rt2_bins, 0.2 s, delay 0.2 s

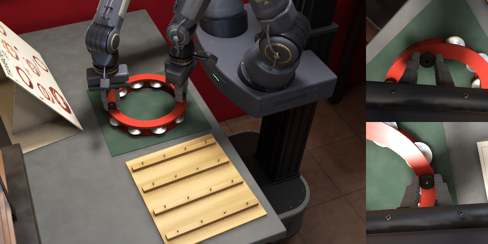R 499 40 856, 0 0 -100, 98 -20 0, 23. L 302 87 867, 0 0 -100, 72 70 0, 23. Camera 681 1041 1766, -27 -66 -70, -93 37 0

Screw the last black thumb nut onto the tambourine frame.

0 128 128 128 128 128 128 254 128 128 126 128 128 136 255
